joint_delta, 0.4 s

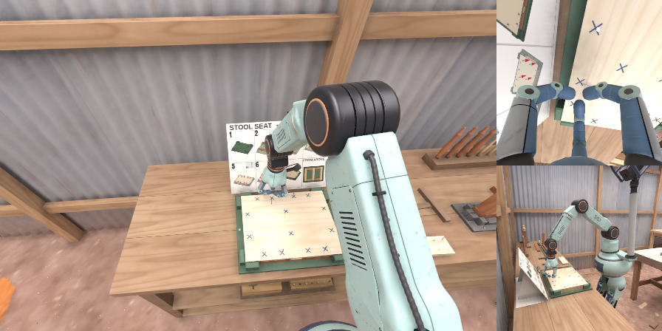R joints -7 45 95 -1 35 -156, 527 67 861, 0 0 -100, -96 28 0, 13, tips 0 -15 132, 12 7 132, -12 7 132. Torso joints 313. Base. Head -5 48. Camera 47 203 1564, 67 -6 -74, -9 -100 0

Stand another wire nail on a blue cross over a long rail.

R496472537502493785501t500500500i500501501m500500501 B500500500
